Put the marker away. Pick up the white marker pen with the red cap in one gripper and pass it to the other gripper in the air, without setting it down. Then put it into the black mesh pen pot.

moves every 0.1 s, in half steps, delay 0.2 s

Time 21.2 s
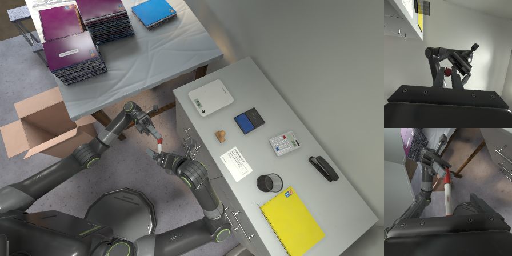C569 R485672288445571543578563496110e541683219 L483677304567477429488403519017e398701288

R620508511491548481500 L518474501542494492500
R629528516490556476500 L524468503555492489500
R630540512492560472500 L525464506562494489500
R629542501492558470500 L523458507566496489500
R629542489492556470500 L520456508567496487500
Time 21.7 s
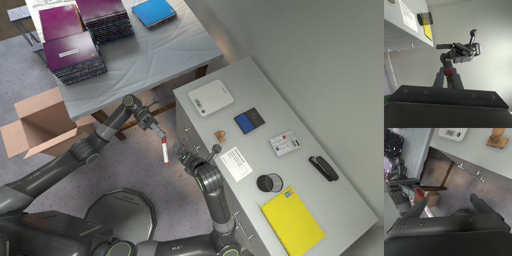C569 R517677291481582554577546457110e545675205 L489670305570503428480405477017e401687293

R628540476493554469500 L518454510567498487500
R625538465494552465500 L516450511566502489500
R624536456494552463500 L511448512566502489500
R622532447495550461500 L509444511566504489500
R621528438496548457500 L507440512566506490500
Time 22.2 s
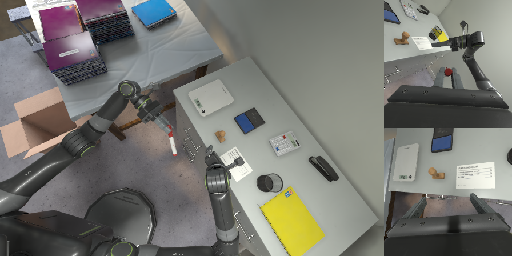C569 R553688285533583545555522420110e545674195 L495657309572538442471441425017e405666295

R617524429497546453500 L505440512563506492500
R611516423498544449500 L501446511561506493500
R593510426498538451500 L498460508549506496500
R571502436498528460500 L497478503532504497500
R547498454499520468500 L496494501515502498500
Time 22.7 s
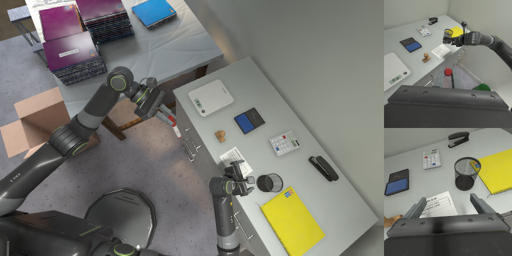C569 R585694266578559520523503403110e544675184 L497643312572561467463493407017e407648293

R526498470500512479500 L496504499504502499500
R511498483499506489500 L496506499
L495502496500500500500
hold
hold
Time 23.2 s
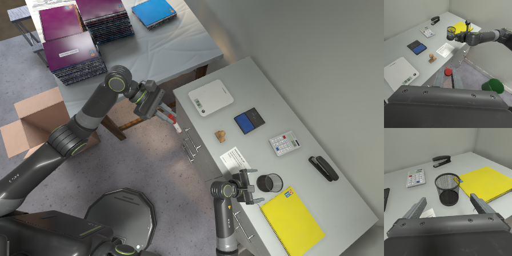C569 R593694259589545511513499401110e543677180 L497643313572563470462500408017e407648293

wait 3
L493496494
L492496493
hold
hold
R501498498
